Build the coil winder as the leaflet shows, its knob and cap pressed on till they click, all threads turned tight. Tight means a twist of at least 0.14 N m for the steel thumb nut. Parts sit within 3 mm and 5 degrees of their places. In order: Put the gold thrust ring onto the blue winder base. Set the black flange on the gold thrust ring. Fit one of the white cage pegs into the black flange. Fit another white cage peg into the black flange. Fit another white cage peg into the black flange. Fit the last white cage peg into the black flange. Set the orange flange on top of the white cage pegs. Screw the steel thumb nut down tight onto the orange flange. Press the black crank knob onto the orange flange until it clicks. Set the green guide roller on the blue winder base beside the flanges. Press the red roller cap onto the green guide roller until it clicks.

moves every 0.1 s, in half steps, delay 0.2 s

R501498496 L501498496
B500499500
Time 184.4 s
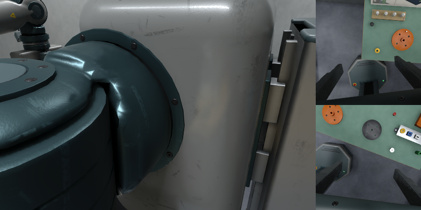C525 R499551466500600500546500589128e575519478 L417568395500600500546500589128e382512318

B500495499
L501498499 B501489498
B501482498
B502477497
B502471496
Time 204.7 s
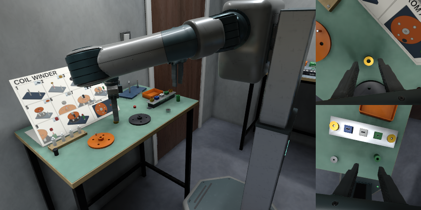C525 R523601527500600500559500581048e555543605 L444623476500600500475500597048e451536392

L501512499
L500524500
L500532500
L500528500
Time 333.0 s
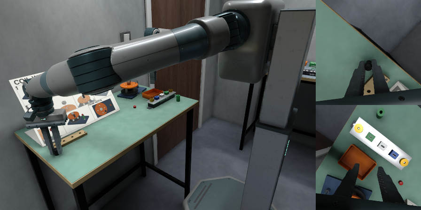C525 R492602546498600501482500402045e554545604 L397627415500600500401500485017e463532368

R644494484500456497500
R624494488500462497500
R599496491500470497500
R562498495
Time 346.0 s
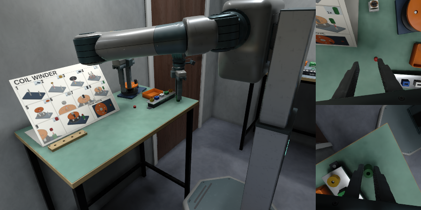C525 R526625535500600500521500402020e568561608 L454601513500600500546500589046e444530429

hold
R501470501
R497440506e488458510
R479412519500494500500
R459406538500488500500
R432424560500480500500
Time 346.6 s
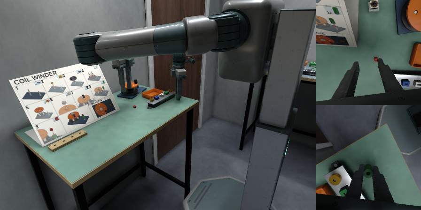C525 R526621536500600500521500402020e567559609 L454601513500600500546500589046e444530429

R413450578500476500500
R404474588500472500500
R399486592500472500500
R398488594500470503500
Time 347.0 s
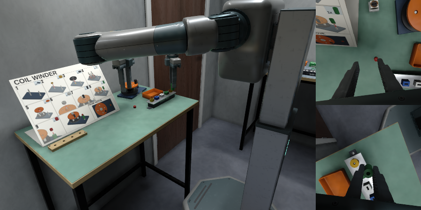C525 R516608544500600500530500405020e566547612 L454601513500600500546500589046e444530429

R398490594500470503500
R397488592502470504500
R397490592503470503500
R397488592503470503500
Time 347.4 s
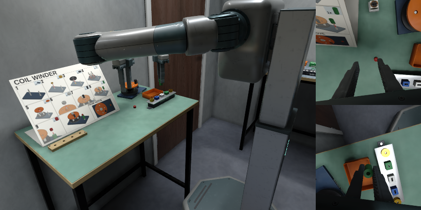C525 R497606561501600499548499412020e564541612 L454601513500600500546500589046e444530429

R397488592501470501500
R397490592501470501500
R401490591501472501500
R416492578503476503500
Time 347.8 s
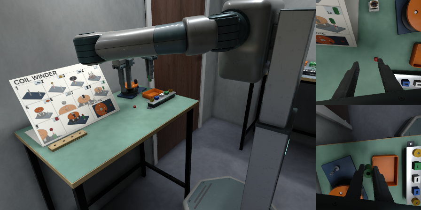C525 R479604577501600499562499422020e556537608 L454601513500600500546500589046e444530429

R435492560503482503500
R461496535503488503500
R484496517
hold
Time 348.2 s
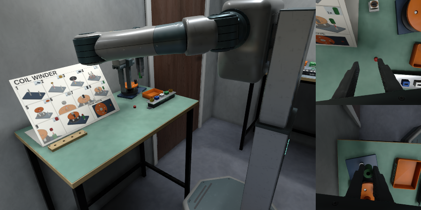C525 R465603589501600499572499431020e549534602 L454601513500600500546500589046e444530429

hold
hold
hold
hold
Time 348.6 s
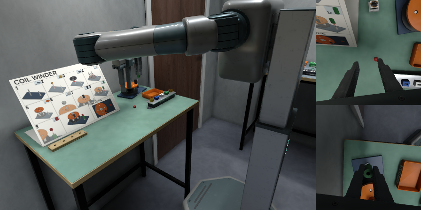C525 R463603591500600500573500432020e548534601 L454601513500600500546500589046e444530429

hold
R494502489
R485508481
R485516481
R493524487
R500526497
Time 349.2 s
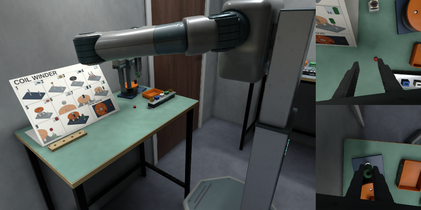C525 R462604589500600500573500432020e546535599 L454601513500600500546500589046e444530429

R503524500
R503516500
hold
hold
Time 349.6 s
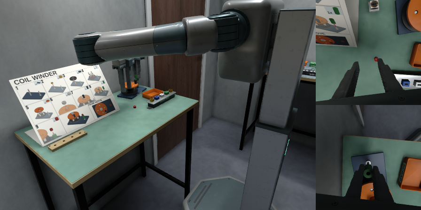C525 R461608588500600500573500432020e546537598 L454601513500600500546500589046e444530429

hold
hold
R504522501
R503544500
R504554498
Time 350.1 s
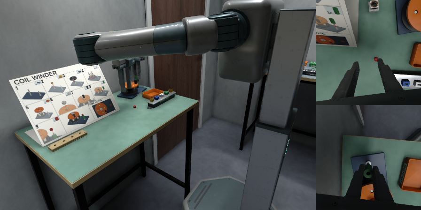C525 R461609588500600500573500432020e546537598 L454601513500600500546500589046e444530429

R503540500
R503522500
hold
hold
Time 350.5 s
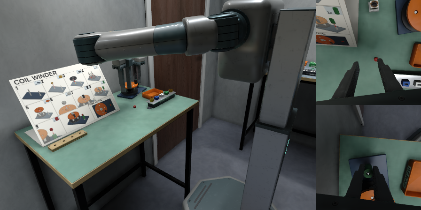C525 R461617588500600500573500432020e546542597 L454601513500600500546500589046e444530429

hold
hold
R503500500500500500513
hold
hold
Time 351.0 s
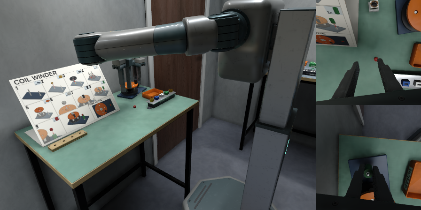C525 R461618588500600500573500432020e546542597 L454601513500600500546500589046e444530429

hold
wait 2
R503470500 L520518505500500500492
R508444500 L536544512
R531424496 L550578514
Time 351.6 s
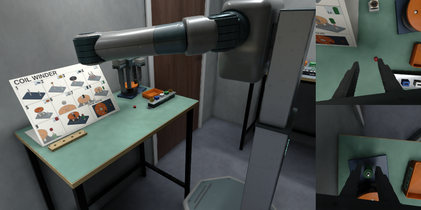C525 R461618588500600500573500432033e546542597 L454601513500600500546500589046e444530429

R562426495 L547596514e508554532
R595444493 L537594510e508550524
R619464491500500500512 L521578506
R631482489499500499500 L511548502
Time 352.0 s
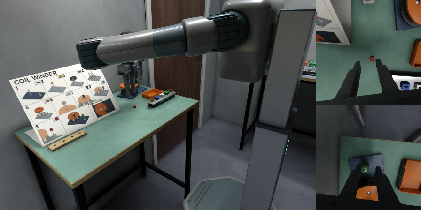C525 R464608587500600500573500432033e549537602 L460611515500600500546500589038e445536432

R635488487
R637490486
R637492486 L501500499
R637492486
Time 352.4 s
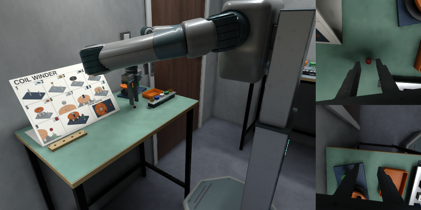C525 R487603586499600501573501432045e569536617 L462622516500600500546500589038e445541433

R635490487
R634490486
R630490488
R610492488
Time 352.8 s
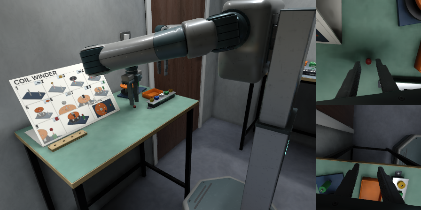C525 R509602584499600501573501432045e586536625 L462622516500600500546500589038e445541433

R586494490
R554496493
hold
hold
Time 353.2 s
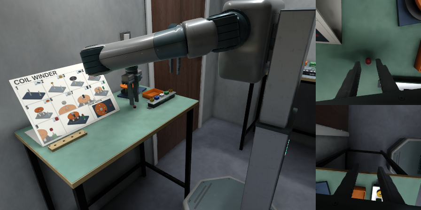C525 R525600582499600500573501432045e597536628 L463622516500600500546500589038e445541433

hold
hold
hold
hold
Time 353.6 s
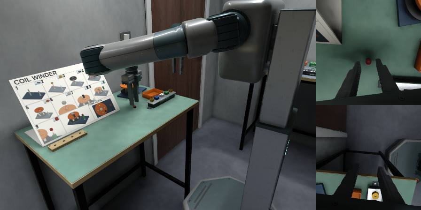C525 R528600582500600500573500432045e599536629 L462622516500600500546500589038e445541433

R500500497
hold
hold
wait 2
L501512499
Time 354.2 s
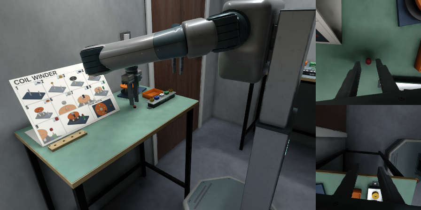C525 R528601582500600500573500432045e599536629 L462622516500600500546500589038e445541433

L501524499
L501534499
L501532499
L503522500
hold
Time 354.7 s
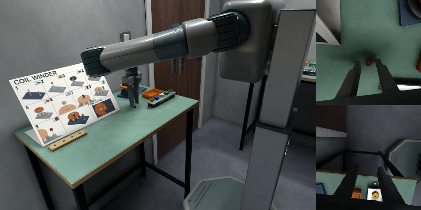C525 R528601582500600500573500432045e599536629 L462625516500600500546500589038e446543434

L501502499
hold
L501498499500500500462
L501498499
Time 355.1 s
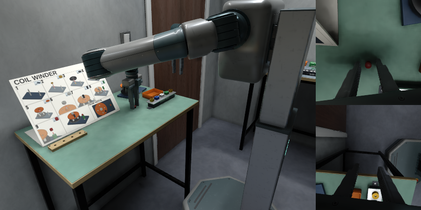C525 R528601582500600500573500432045e599536629 L462628516500600500546500589038e446545434

hold
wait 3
L500470503
L500444511
L498416537
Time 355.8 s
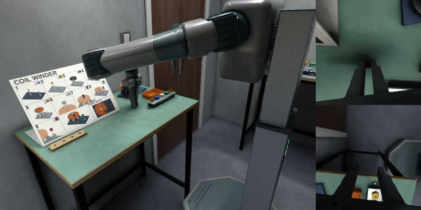C525 R528601582500600500573500432045e599536629 L462628516500600500546500589015e446545434

L500412564
L497422593
L498440613
L495452625
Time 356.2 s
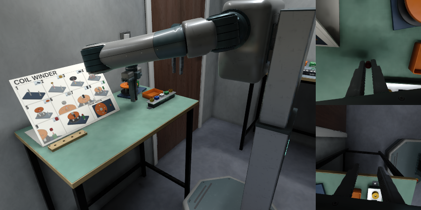C525 R528601582500600500573500432045e599536629 L462617521500600500546500589015e445539438

L495456627501498501500
L494458629
L495460627
L494460629
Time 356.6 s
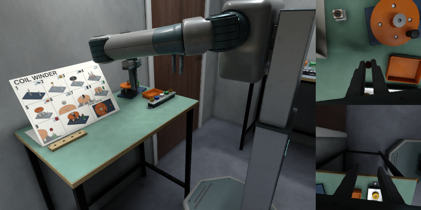C525 R528601582500600500573500432045e599536629 L461608541501600499545500589015e448535457

L494460626
L494460626
L494464626501498501500
L494488618
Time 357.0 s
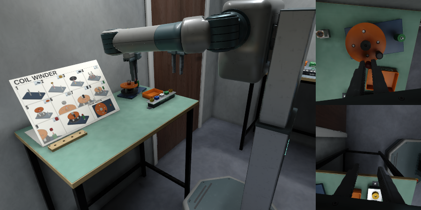C525 R528601582500600500573500432045e599536629 L460601565501600499545500589015e458530483

L493516606
L497542574
L497554541
L496544513
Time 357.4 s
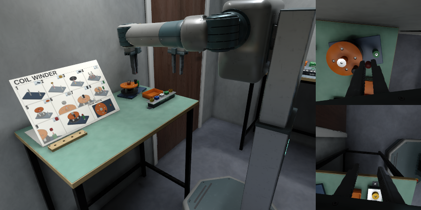C525 R528601582500600500573500432045e599536629 L459600585502600499544500590015e473529503

hold
L498506496501500501500
hold
hold
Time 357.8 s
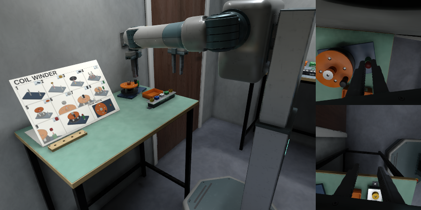C525 R528601582500600500573500432045e598536629 L458607589501600500544500590015e476532505

hold
hold
hold
L501498493
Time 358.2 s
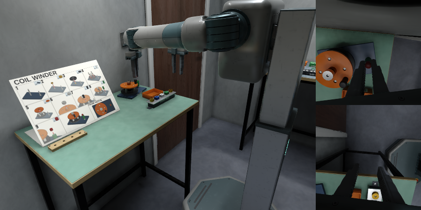C525 R528601582500600500573500432045e599536629 L458607589500600500544500590015e476532505

hold
hold
hold
L511500491
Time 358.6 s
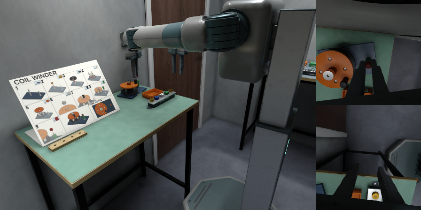C525 R528601582500600500573500432045e599536629 L458607589500600500544500590015e475533505

L518506487
L518510487
L511514491
L504516496
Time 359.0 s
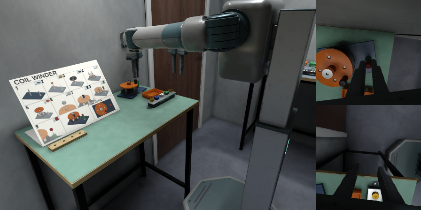C525 R528601582500600500573500432045e599536629 L460607588500600500544500590015e474533504

L501516496
L501514496
L501510496
hold
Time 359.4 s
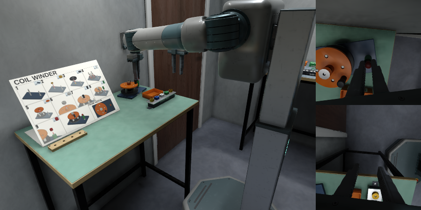C525 R528601582500600500573500432045e599536629 L461611587500600500544500590015e474535503

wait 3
L501504496
L501508496
L501514496
L501518496
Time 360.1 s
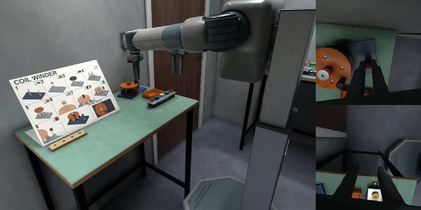C525 R528601582500600500573500432045e599536629 L461611587500600500544500590015e474535503

L501522496
L501526496
hold
L501526496
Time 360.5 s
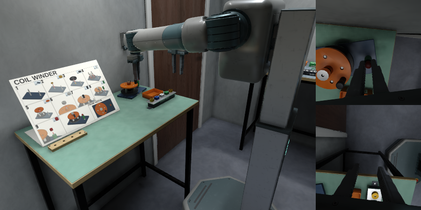C525 R528601582500600500573500432045e599536629 L461612588500600500544500590015e475536503

hold
hold
L501518496
L501510496
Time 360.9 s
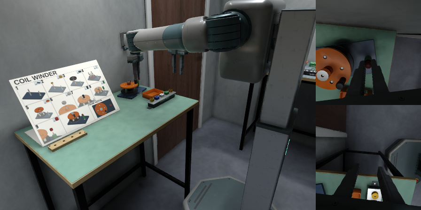C525 R528601582500600500573500432045e599536629 L461612588500600500544500590015e475536504

L501500496
L501494496
L501492496
hold
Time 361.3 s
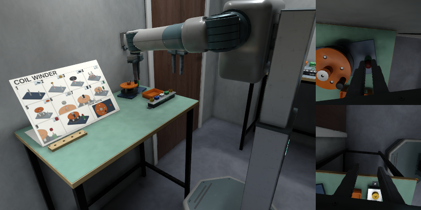C525 R528601582500600500573500432045e599537629 L461612588500600500544500590015e475536503

hold
hold
hold
L501492496500500500512
hold
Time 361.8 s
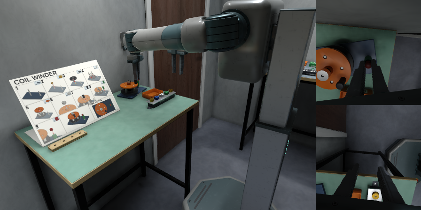C525 R528601582500600500573500432045e599536629 L461612588500600500544500590015e474535503

hold
hold
L501496496
L503474494
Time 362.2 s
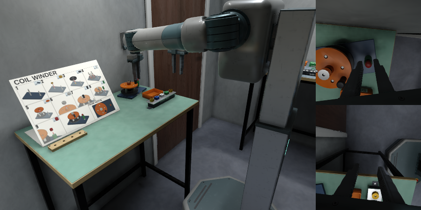C525 R528601582500600500573500432045e599536629 L461611587500600500544500590027e474535503

L507446487501500501540
L516416471501500501540
L525400453500500500535
L535396437
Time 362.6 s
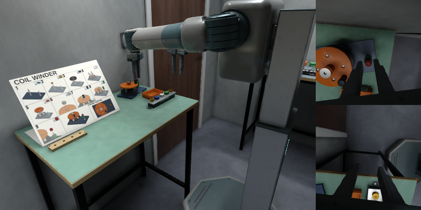C525 R528601582500600500573500432045e599536629 L461606587500600500544500590051e471531501

L539402427
L536420432
L531438447
L519464465
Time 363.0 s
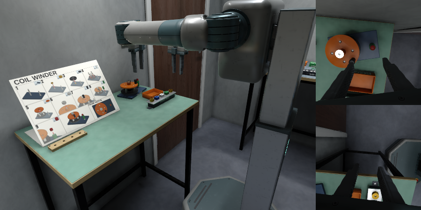C525 R528601582500600500573500432045e599536629 L466592579499600500544500590070e464525493

R501498499
hold
hold
hold
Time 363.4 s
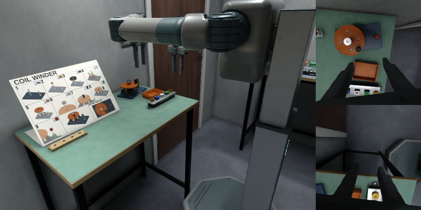C525 R528601582500600500573500432045e599536629 L469584572500600500544500590070e460521487

hold
hold
hold
hold
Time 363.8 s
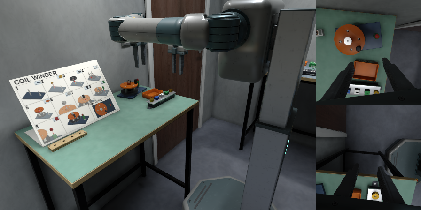C525 R528601582500600500573500432045e599536629 L469584572500600500544500590070e460521487

hold
hold
hold
hold
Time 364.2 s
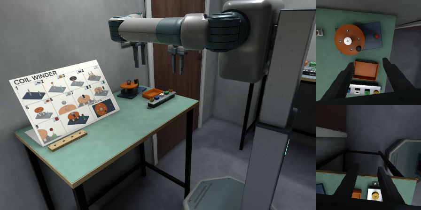C525 R528601582500600500573500432045e599536629 L469584572500600500544500590070e461521487

hold
hold
hold
hold
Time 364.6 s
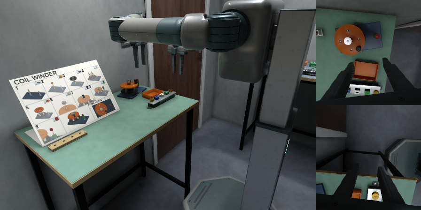C525 R528601582500600500573500432045e599536629 L469584572500600500544500590070e461521487

done
